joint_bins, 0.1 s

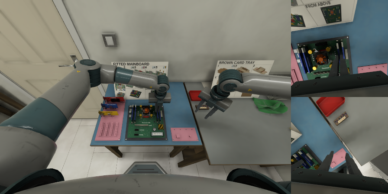R joints 86 67 -101 132 -101 80 -68, 435 -332 173, 0 0 -100, -71 -71 0, 50. L joints 78 5 -103 94 -103 77 -87, 513 -85 79, 0 1 -100, 0 -100 -1, 5. Torso joints 801. Base. Head 0 52. Camera 131 -3 719, 61 0 -79, 0 -100 0

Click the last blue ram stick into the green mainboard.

128 128 128 128 128 128 128 99 128 128 128 128 128 128 128 0 128 128 128 128 128 128
